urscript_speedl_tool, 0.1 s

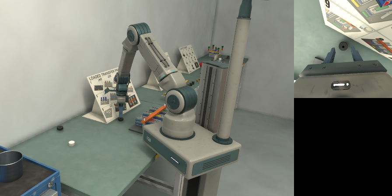R -119 641 1518, 0 100 0, -10 0 100, 51. Base. Camera 691, 2 33 94, 100 -7 0

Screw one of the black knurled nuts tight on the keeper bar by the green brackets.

speedl(in_tool([0.001, -0.001, 0.041, 0.00, 0.00, 0.00]), a=5)
rq_move(137)
set_base([0.000, 0.000, 0.00])
